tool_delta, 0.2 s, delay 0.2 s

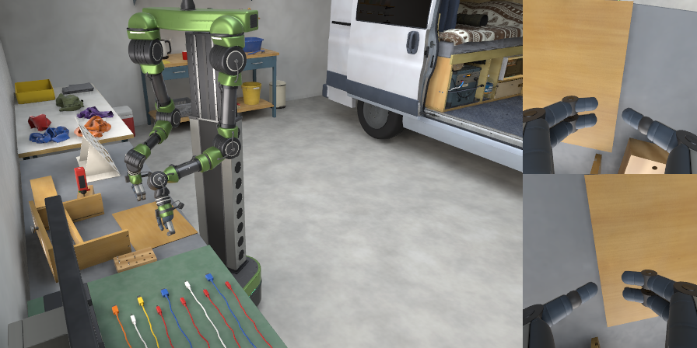R -610 997 1807, 8 99 -11, 54 -14 -83, 29, tips 0 -24 129, 12 23 131, -12 23 131. L -414 997 1511, -8 99 11, 55 14 -82, 29, tips 0 24 129, 12 -23 130, -12 -23 130. Base. Camera 1045, 0 43 90, 100 1 0

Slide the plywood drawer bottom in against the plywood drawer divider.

R500498509500500500501t500500501i500500500m500500500 L500500510500500500501t500500500i500500500m500500500 B500500500
